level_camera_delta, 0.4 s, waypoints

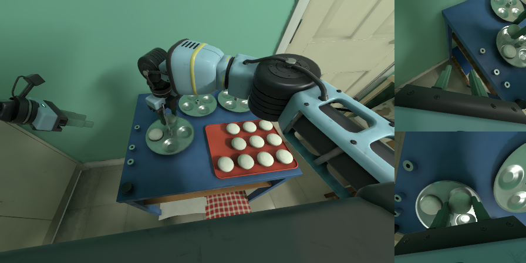R -114 385 367, 0 100 0, 61 -1 80, 51. L -390 339 308, 36 80 48, 80 0 -60, 42. Base. Camera 1248, 0 79 61, 100 0 0

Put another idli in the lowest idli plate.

R499519500500500500515 L500500500 B500500500
